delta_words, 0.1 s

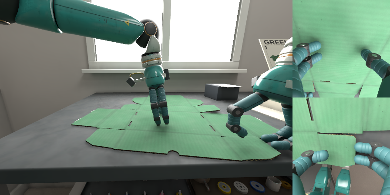R 218 139 207, -27 96 3, 95 27 -14, 41, tips 0 -29 129, 12 29 130, -12 29 130. L 47 133 338, 20 98 -5, 10 3 99, 70, tips 0 44 144, 12 -43 145, -12 -43 145. Base. Camera 153, 0 23 97, 100 0 0

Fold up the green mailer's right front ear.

R left 7 up 13 away 2 tipaway 1 tipleft 7 close 15t500501500i500495498m500494498 L down 13 tipaway 1 open 1t500500500i500500503m500500501 B500500500
